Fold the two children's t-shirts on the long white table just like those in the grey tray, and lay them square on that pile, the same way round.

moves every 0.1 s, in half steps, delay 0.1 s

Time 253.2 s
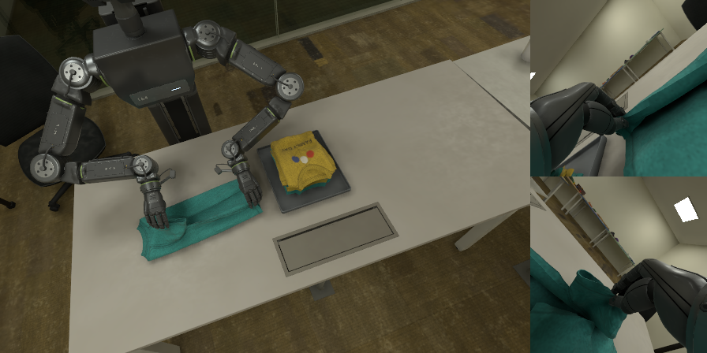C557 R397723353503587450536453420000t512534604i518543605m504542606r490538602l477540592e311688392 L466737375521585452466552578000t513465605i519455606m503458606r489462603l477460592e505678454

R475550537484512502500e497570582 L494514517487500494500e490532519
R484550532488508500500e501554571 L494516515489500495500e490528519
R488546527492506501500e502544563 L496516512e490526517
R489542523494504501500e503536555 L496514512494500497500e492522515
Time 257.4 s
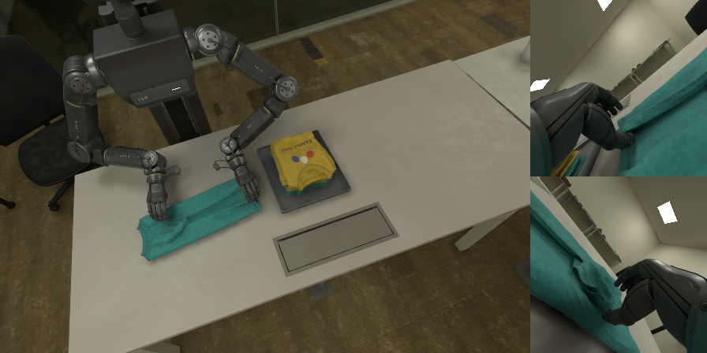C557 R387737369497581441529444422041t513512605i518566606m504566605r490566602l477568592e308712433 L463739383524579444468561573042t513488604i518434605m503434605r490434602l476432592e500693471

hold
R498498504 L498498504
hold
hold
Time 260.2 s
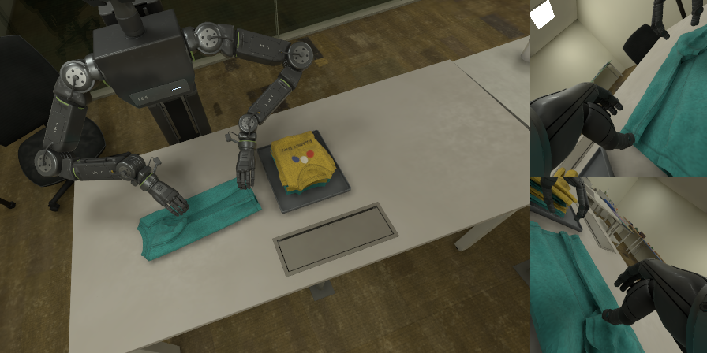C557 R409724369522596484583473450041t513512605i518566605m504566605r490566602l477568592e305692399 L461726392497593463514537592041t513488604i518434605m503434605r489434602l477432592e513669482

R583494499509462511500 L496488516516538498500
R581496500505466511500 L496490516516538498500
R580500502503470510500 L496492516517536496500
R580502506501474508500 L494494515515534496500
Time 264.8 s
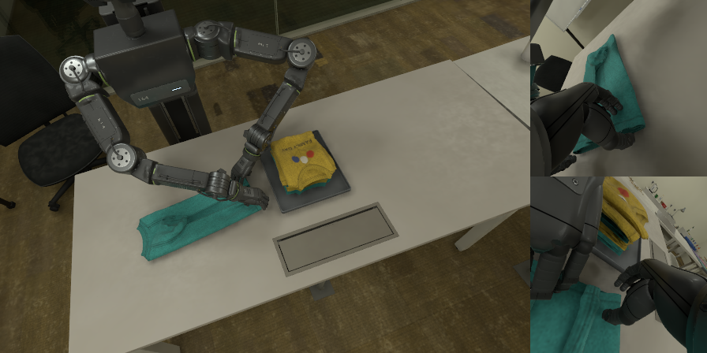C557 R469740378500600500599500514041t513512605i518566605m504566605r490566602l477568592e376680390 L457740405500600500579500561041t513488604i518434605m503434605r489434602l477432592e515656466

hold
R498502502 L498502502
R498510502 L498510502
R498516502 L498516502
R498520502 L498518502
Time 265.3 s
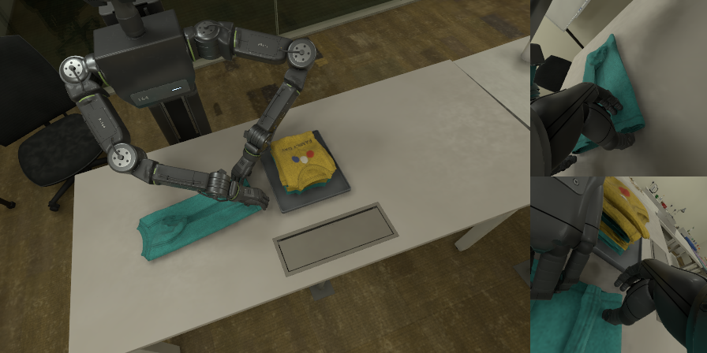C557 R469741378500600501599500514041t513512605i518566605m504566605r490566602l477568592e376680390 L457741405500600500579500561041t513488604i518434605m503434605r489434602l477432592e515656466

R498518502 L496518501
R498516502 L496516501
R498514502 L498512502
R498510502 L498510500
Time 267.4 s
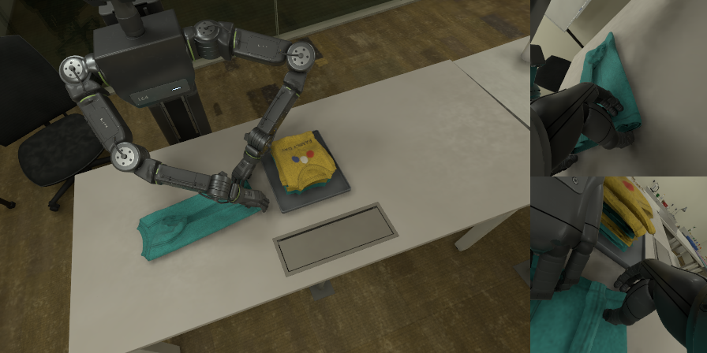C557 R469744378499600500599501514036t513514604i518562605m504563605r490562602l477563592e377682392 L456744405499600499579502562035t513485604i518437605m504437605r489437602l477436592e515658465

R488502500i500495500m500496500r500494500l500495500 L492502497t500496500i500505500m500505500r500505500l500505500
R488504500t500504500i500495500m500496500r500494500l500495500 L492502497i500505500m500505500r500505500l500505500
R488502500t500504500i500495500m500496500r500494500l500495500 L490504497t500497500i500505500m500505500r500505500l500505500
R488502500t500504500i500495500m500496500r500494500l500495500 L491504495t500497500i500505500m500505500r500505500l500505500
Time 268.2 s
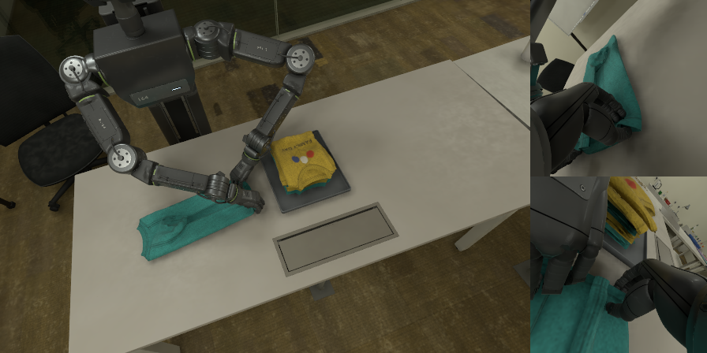C557 R466744378497600500599503514016t513524604i518551606m504554605r490549603l477551592e375682390 L454744403496600496579505562016t513477604i518449605m504449605r489449602l477448592e514659463

R488504500t500503500i500494499m500496500r500494499l500495500 L491504495t500495500i500505500m500504501r500506500l500505500
R488504498t500503501i500494500m500495500r500494500l500495500 Lt500495500i500504500m500503501r500506500l500505500
Rt500502501m500495500l500495500 L494502499t500495500i500504500m500503501r500506500l500505500
Rt500503501i500494499m500495500r500497500l501495500 L496504499t500494500i500504500m500504501r500506499l500505500
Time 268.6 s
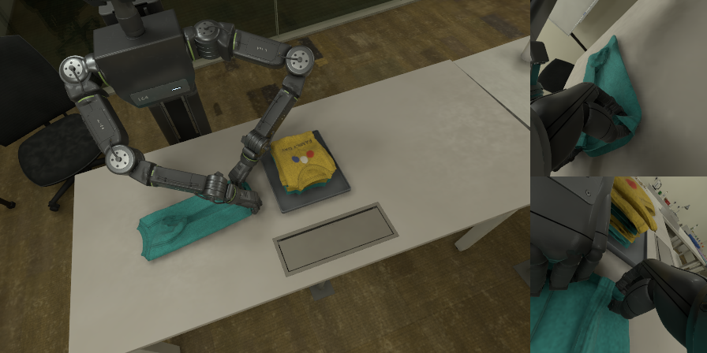C557 R465744377497600500599503514006t513529604i518546606m504550605r490542602l476545592e373682389 L453744402496600496579505561006t513474605i518456605m504455605r489456603l477454592e514660462

Rt500504500i500493498m500494500 Lt500493499i500505499m500504500l500505500
Rt500505500m500494499 Lt500495499m500505500
R496504501t500501500i499497499m500493499l500499500 Lt501488497i499504499m500502499
Rm500492498 Lt503474490i498511495m500505497
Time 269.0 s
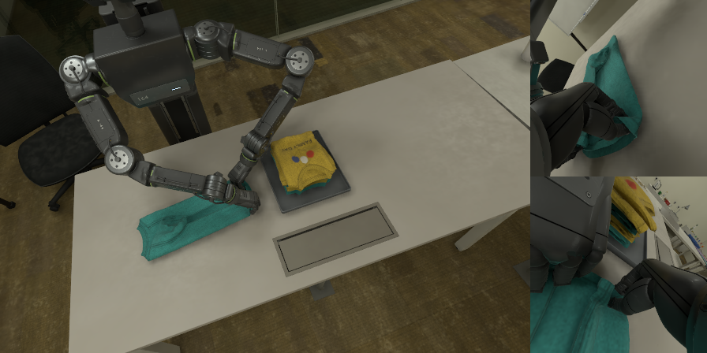C557 R464744377497600500599503514001t513530605i519543606m504546607r490539602l477540592e373682389 L452744402496600496579505562003t512474606i518459605m504458605r489462602l476460592e513660462

Rt500509498i499494498m500496498 Lt505462481i498518491m501508495
Rt502523491i498487494m500494495 Lt507460478i499520490m501509495
Rt504535482i498480490m501490493 Lt507461478
Rt505538477i495479488m501488493
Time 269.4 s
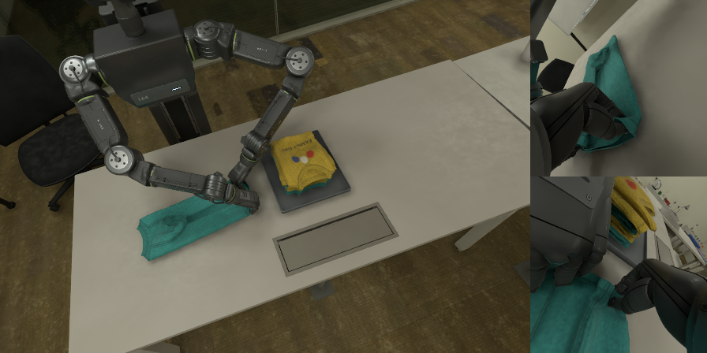C557 R464744377497600500599503514000t513531605i520541605m503544606r490539602l477540592e373682389 L452744402496600496579505562000t511472605i517459605m505460604r489462602l476461592e513660462

Rt505537478i494481490 Lt507461478i498520489m502509496
Ri496479489
hold
Lt507461478
R494498499 L498496502m502509495
R492486499 L496486501
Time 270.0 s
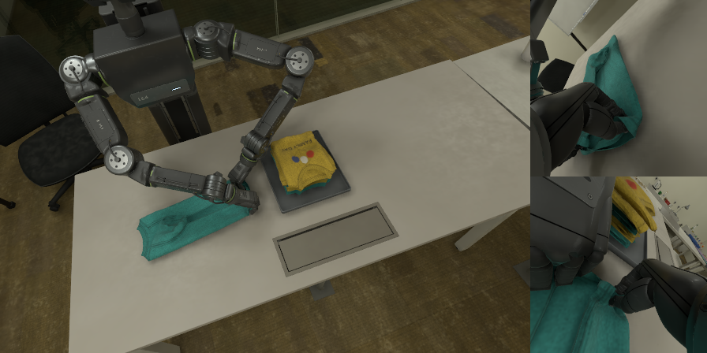C557 R464744377497600500599503514000t512533605i518541605m505544606r490539602l477540592e373682389 L452744402496600496579505562000t511471605i518459605m502461605r489462602l476461592e513660462

R490476497 L492476499
R488466496 L488466498
R484460496 L484460498t506461478
R484456496 L482458496
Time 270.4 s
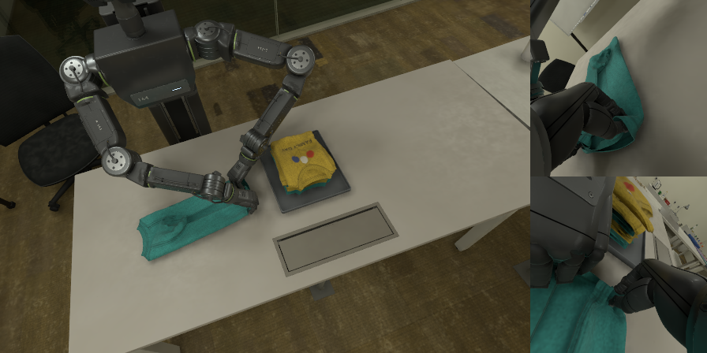C557 R463742377497600500599503514000t512533605i518541605m505544606r490539602l477540592e371681387 L452741401497600497579505562000t512470605i518458605m503460605r489462602l476461592e514659463

R482456496 L480456495
R479454493 L479454493
R477450493 L477450493
R473446490 L473448490
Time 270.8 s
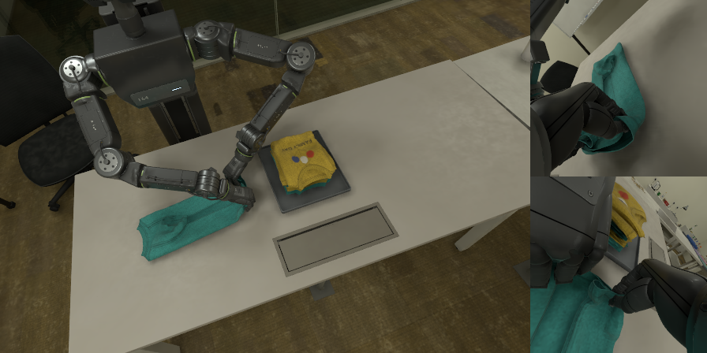C557 R461735376497600500599503514000t512533605i518541605m505544606r490539602l477540592e367679384 L449734400497600497579505562000t512470605i518458605m503460605r489462602l476461592e514657463

R469444490 L469444490
R463440487 L463440487
R458438484500500498500e457470474 L458438484500500498500
R452436482502500496500 L452436482502500496500
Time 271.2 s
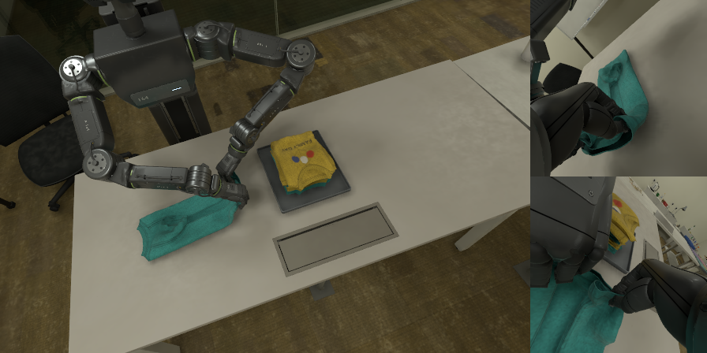C557 R456726374497600500599503514000t512533605i518541605m505544606r490539602l477540592e362675381 L445726398497600497579505562000t512470605i518458606m503460605r489462602l476461592e514655461

R446436479503500494500 L446438479503500494500e483474443
R440438478505500493500 L438436478503500492500e478476435
R433440475505500489500 L433440475503500490500e469476423
R427442472506500487500 L427442472505500489500e459472412
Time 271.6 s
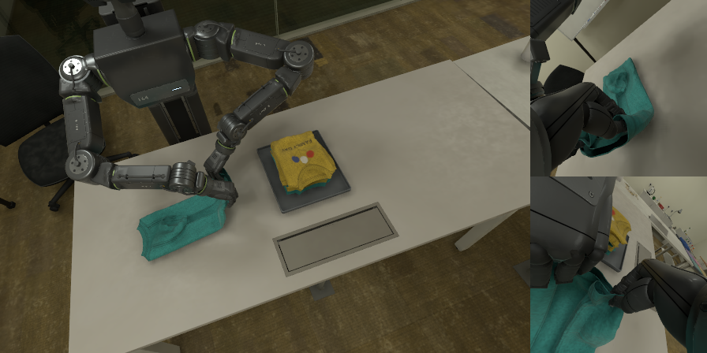C557 R449716370500600501599500514000t512533605i518541605m505544606r490539602l477540592e352671377 L437716395499600498579502562000t512470605i518458606m503460605r489462602l476461592e512651453

R419446469506500485500 L419446469506500487500
R416452467508500483500 L416452467506500483500
R429466471506498485500 L429464473506500487500
R454480482 L454478484503500490500
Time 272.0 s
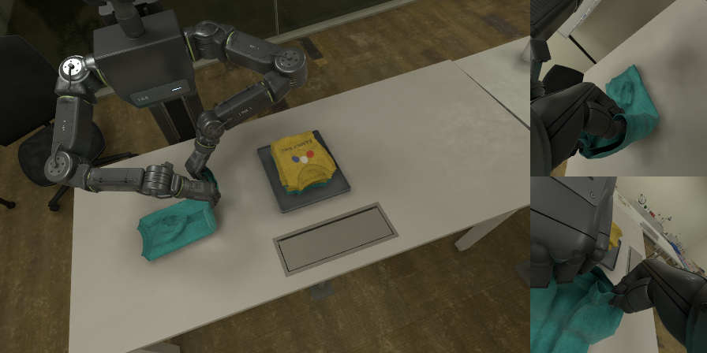C557 R437707365509600504599491513000t512533605i518541605m505544606r490539602l477540592e338669375 L425707390507600501579494562000t512470605i518458605m503460605r489462602l476461592e505647438

hold
hold
hold
hold
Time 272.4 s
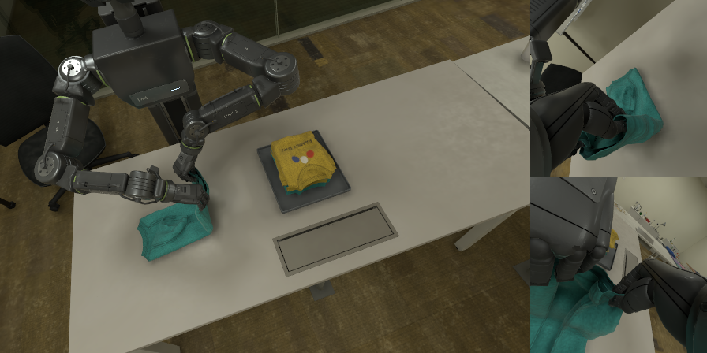C557 R431704363513599506598486514000t512533605i518541605m505544606r490539602l477540592e332670376 L420704388511599503578490562000t512470605i518458605m503460605r489462602l476461592e500645432

hold
hold
hold
L500500502
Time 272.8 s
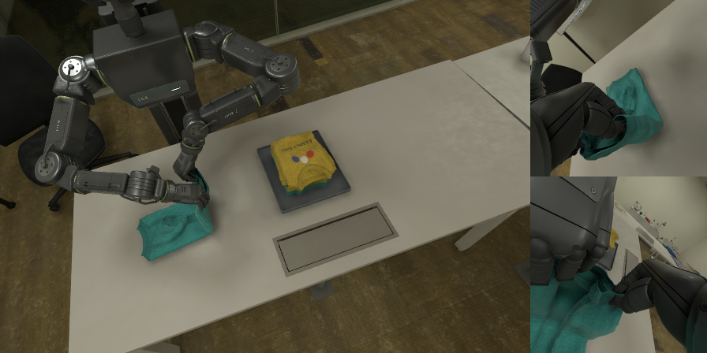C557 R431704363513599506598487514000t512533605i518541605m505544606r490539602l477540592e332670376 L420704388511599503578490562000t512470605i518458605m503460605r489462602l476461592e500645432

hold
R500498502 L498500502
L498500502
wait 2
B500498500
B500489500
B500475500
B500462499
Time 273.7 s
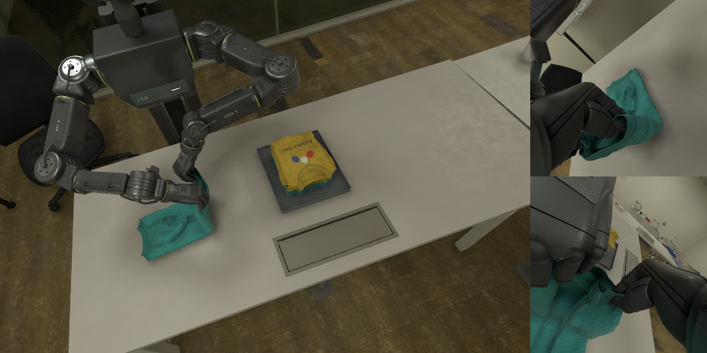C557 R431704363512599506598487514000t512533605i518541605m505544606r490539602l477540592e331670375 L419704387510599503578490562000t512470605i518458605m503460605r489462602l476461592e498645431

B500456499
B500460499
B500473500
hold
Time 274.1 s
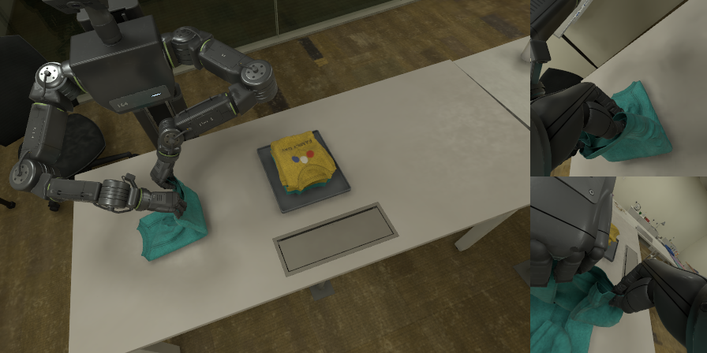C557 R412704356513599506598486514000t512533605i518541605m505544606r490539602l477540592e314670370 L400704381511599503578489561000t512470605i518458605m503460605r489462602l476461592e482645425

hold
hold
hold
hold
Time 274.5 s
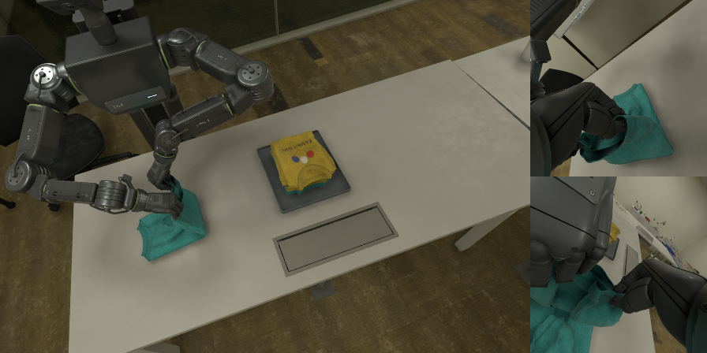C557 R412704357512599506598487514000t512533605i518541605m505544606r490539602l477540592e313670369 L400704381510599503578490562000t512470605i518458605m503460605r489462602l476461592e480645425

hold
hold
hold
hold
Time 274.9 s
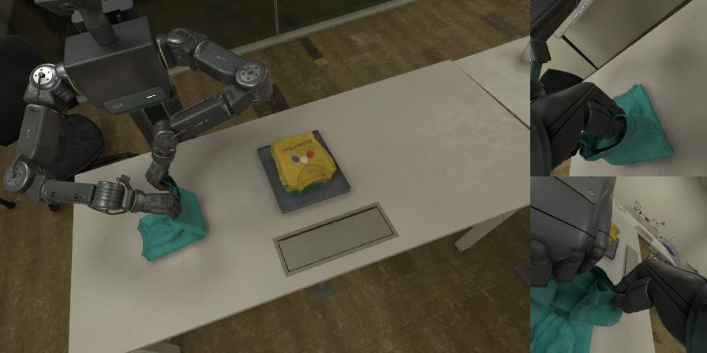C557 R411704356513599506598486514000t512533605i518541605m505544606r490539602l477540592e312670369 L399704381511599503578490561000t512470605i518458605m503460605r489462602l476461592e480645425

hold
R494500499500500498500 L494500499500500498500
R490502497 L490502499
R486504496502500496500 L486504496502500496500
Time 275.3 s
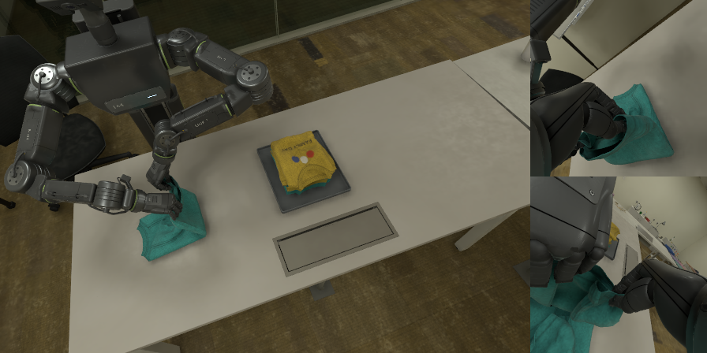C557 R411704356513599506598486514000t512533605i518541605m505544606r490539602l477540592e312670369 L399704381511599503578490561000t512470605i518458605m503460605r489462602l476461592e479645425

R483506494503500494500 L483506494503500494500
R479508491503500492500 L477510491503500492500
R473512488503500490500 L473512488503500490500
R468518486506500487500 L467518488504500488500
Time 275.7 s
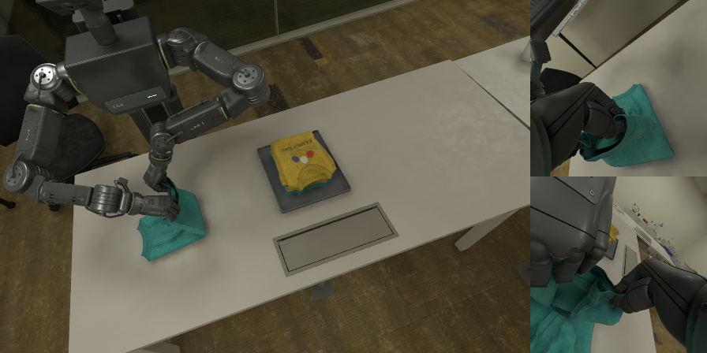C557 R409705355515599507598484514000t512533605i518541605m505544606r490539602l477540592e310671370 L397706380513599504578487561000t512470605i518458605m503460605r489462602l476461592e476645421

R464522485506500485500 L462522485504500486500
R458528482506500483500 L458528482506500485500
R454534480508500483500 L454532480506500483500
R452540478508500481500 L452538478507500481500
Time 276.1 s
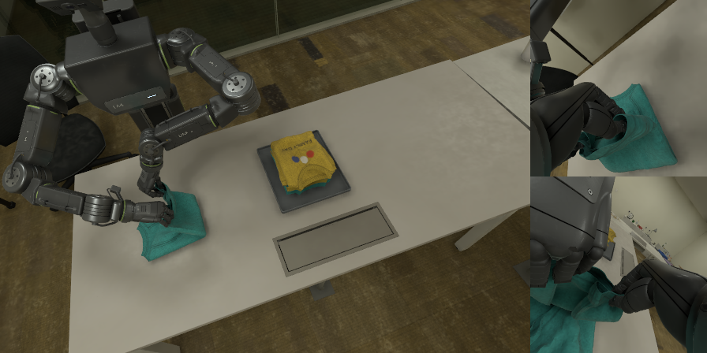C557 R404709352523597511596476513000t512533605i518541605m505544606r490539602l477540592e304675373 L391709377520598507577479561000t512470605i518458606m503460605r489462602l476461592e469646414

R452544478509500479500 L450544478507500479500
R452548478509500479500 L450548479507500481500
R454552478508500481500 L452550480506500483500
R456554480506500483500 L456552482506500485500i497522488e421522468
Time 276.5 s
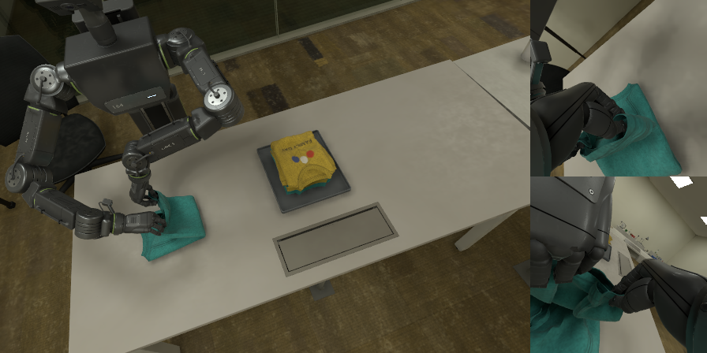C557 R396716349534593515593464512000t512533605i518541605m505544606r490539602l477540592e299682378 L384716373531594512574468560000t512470605i518458606m503460605r489462602l476461592e456648406

R460556483506500487500 L460554483504500486500e429524475
R466556485505500489500 L466554485504500488500e432524479
R471554488505500491500 L469552488503500490500e443530487
R477548491503500492500 L475548489503500492500e453530492
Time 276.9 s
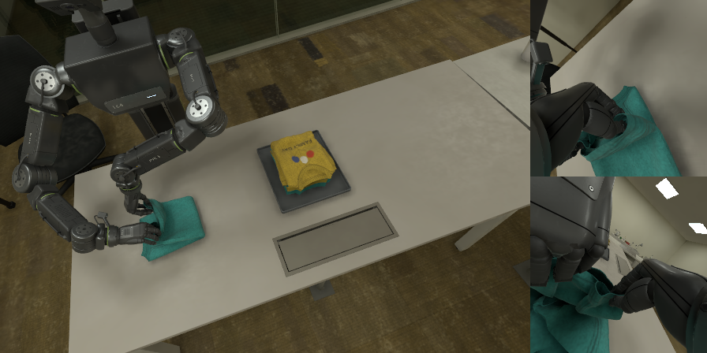C557 R390725345542589519589456510000t512533605i518541605m505544606r490539602l477540592e298687382 L377725370539591515571460558000t512470605i518458605m503460605r489462602l476461592e444652401

R481542492503502492500 L479544491501500494500
R483536494 L485536494501500496500
R486530496501500496500 L486528496501500496500e476530501
R490524499501500496500 L490522497e482532502
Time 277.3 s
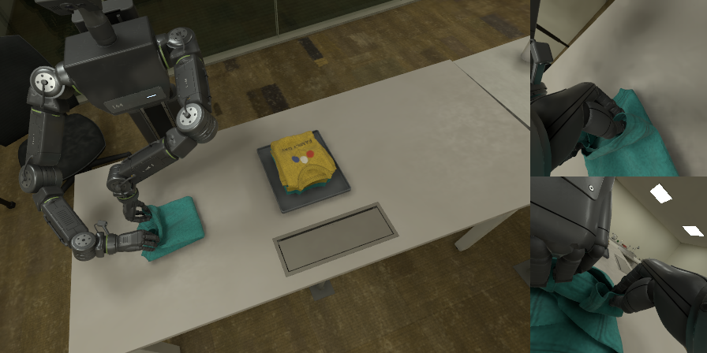C557 R386732343546586521587452509000t512533605i518541605m505544606r490539602l477540592e299691384 L374732368543589517569456558000t512470605i518458605m503460605r489462602l476461592e437657400

R494518499 L492518499e489532505
R496510499 L496512499500502498500e492522503
hold
hold
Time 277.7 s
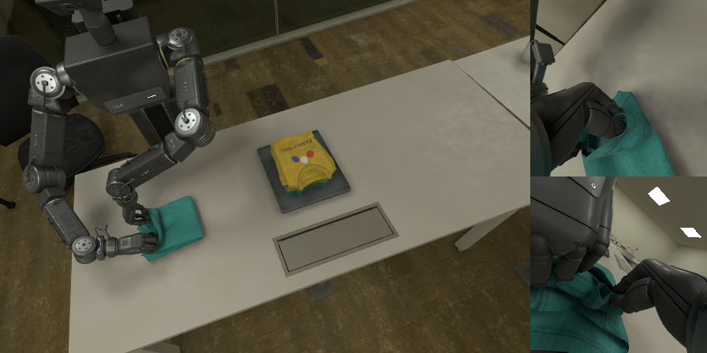C557 R385736343547585521586450509000t512533605i518541605m505544606r490539602l477540592e300692385 L372736367544588517569455557000t512470605i518458605m503460605r489462602l476461592e434661400

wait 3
L502498502
R504498502 L504498502
hold
L504498502
hold
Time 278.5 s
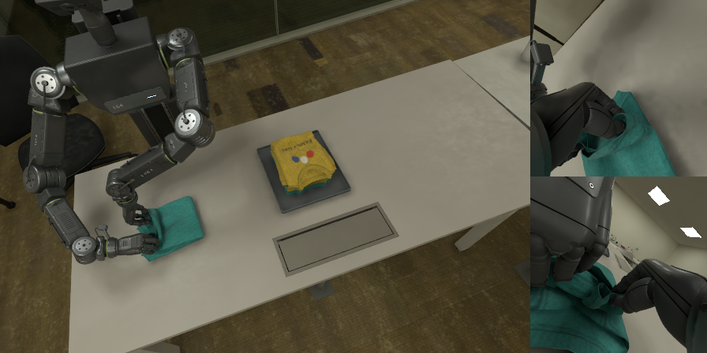C557 R385736343547585521586450509000t512533605i518541605m505544606r490539602l477540592e300693385 L372736367544588517569455557000t512470605i518458605m503460605r489462602l476461592e434662400

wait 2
R500500502500500498500 L500500502
R498502500 L496500499e494516503
R494504497 L492504499500500498500e489522505
R491506495502500496500 L488506496501500496500e479526503
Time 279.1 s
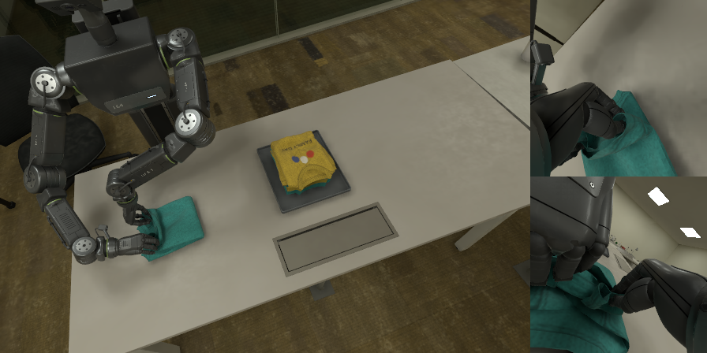C557 R385736342548585521586450508000t512533605i518541605m505544606r490539602l477540592e300693385 L372736367544588517569455557000t512470605i518458605m503460605r489462602l476461592e434662400

R487508494 L486508496e477526503
R485508494502500496500 L487508494501498496500e479526505
R487506494 L488506496501500496500e479524505
R492504497500500498500 L492506499e481522504
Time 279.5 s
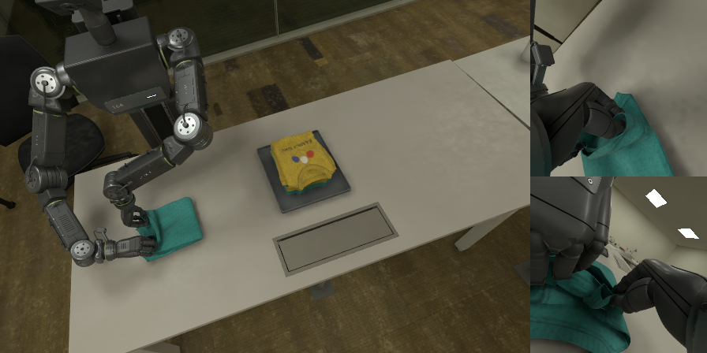C557 R383737341549584522585448508000t512533605i518541605m505544606r490539602l477540592e301693385 L370737366546587517568453557000t512470605i518458605m503460605r489462602l476461592e431666401

R496502499
hold
hold
hold
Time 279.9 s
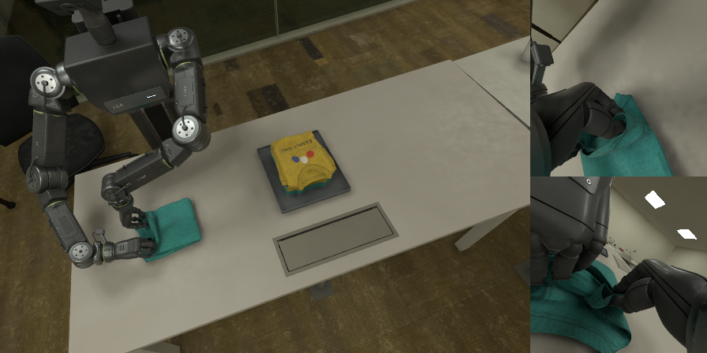C557 R382738340550583523585447508000t512533605i518541605m505544606r490539602l477540592e302693385 L369738365547586518567452557000t512470605i518458605m503460605r489462602l476461592e429669402

R496498499t505532482i497482491m499490495r499502500l499502500 L498498500t506466482i498518491m501507496r500497501l500498500
R490498497t502513493i499500499m499502498r499512501l498510501 L494498499502500500500t503483493i499503498m500494499r499490501l498489501e491514505
R486498496t501489500i500516501m500513500r499521501l498520501 L490498497t501507499i500485501m500479502r498479501l499479501e483518504
R486498496t501480501i500521501m501517500r499519500l501523500 L486498496t501516500i500481500m500478500r500478500l500479500e483520506
R486496496t502477501i499519499m501515499r501512499 L486498496t501521500i500481499m500482499
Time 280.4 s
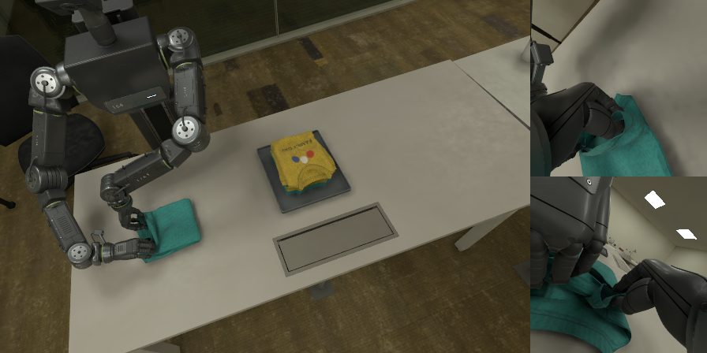C557 R380738340550584523585447508001t511534603i518545606m503549606r489549603l475549593e301693385 L368738365547586518567451556002t512468604i518454606m503452605r488452603l475450593e428670402

R486496496t500487500i499512499m500510499r501508499l502507499 L486496496t500513500m500492499r502491499l501493499
R485496494t500496499i500504499l501503499 L485496494i500495499l501495499
R483496494m500502500 L481496493t500500501i500499500
R479494493t500501500 L479494493m500501500
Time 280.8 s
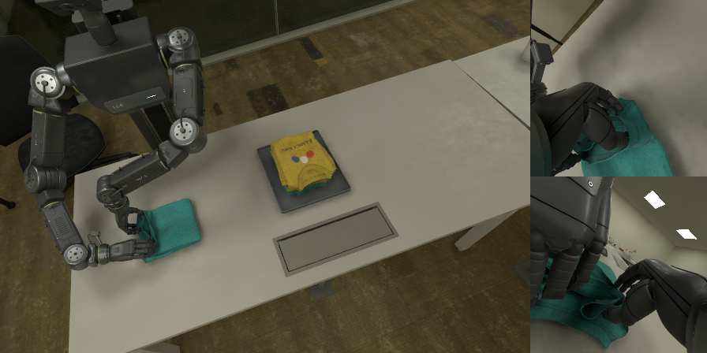C557 R378738339550584523585447508038t513514604i517564605m504564605r489563602l477565592e301693385 L366738364547586519567451556038t513486604i518435605m503435605r490436602l476435592e426672402

R479494493 L479494493t500499500
R477492493 L477492493
R477490493 L477492493
R475488493 L475490493
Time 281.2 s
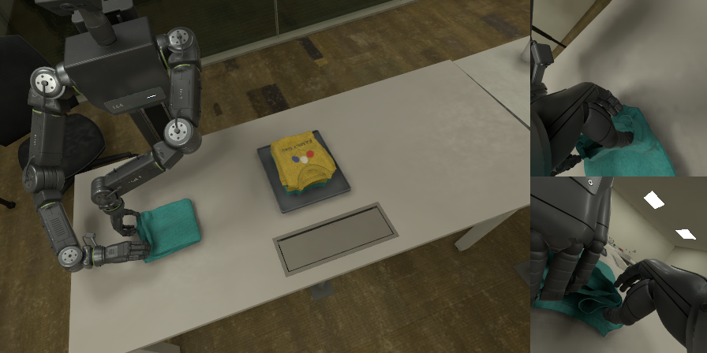C557 R374737337550583523584447508037t513515604i518564605m504565605r489564602l477566592e299692385 L362737362547586519567451556037t513485604i518435605m503436605r490435602l477433591e421671402

R473486490e491486493 L475486491
R475482491e489484493 L475482491
R477480493 L477480491
R480476495498500504500 L481476493498500504500
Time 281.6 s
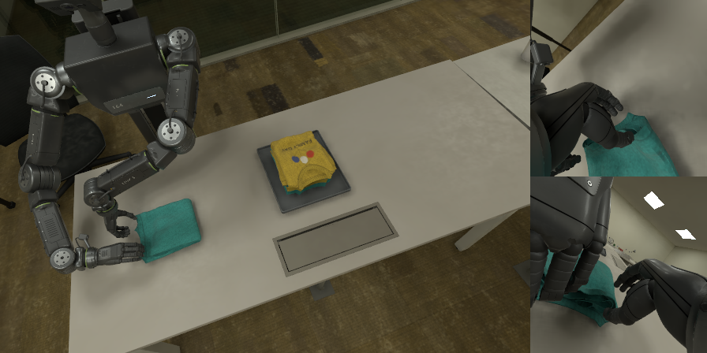C557 R370735335550583522584447508037t513515604i518564605m504565605r489564602l477566592e297690384 L358735361547586519567451556037t513485604i518435605m503436605r490435602l477433591e416670402

R484472496497500506500 L484472496497500506500
R488466496495500507500 L488466498495500507500e505478493
R492464499497500508500 L492464499497500508500e509476493
R496472501 L496474499497500506500
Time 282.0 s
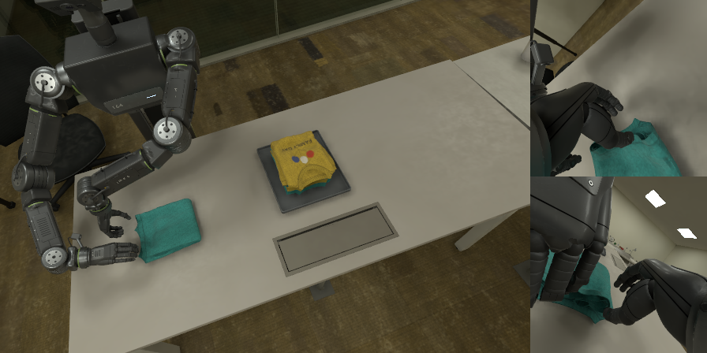C557 R367731334548585521586449508037t513515604i518564605m504565605r489564602l477566592e294688384 L355731359545587518568454557037t513485604i518435605m503436605r490435602l477433591e415668401

R498484502
hold
L502496502
hold
